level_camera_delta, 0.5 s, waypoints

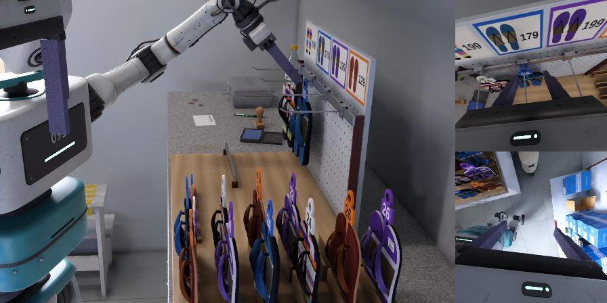R -231 227 612, 0 100 0, -28 0 -96, 128. L 177 338 1446, 65 76 7, 9 2 -100, 68. Base. Camera 1572, 0 36 93, 100 -1 0

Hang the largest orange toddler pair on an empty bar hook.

R500500500 L504490307506502491500 B500500500
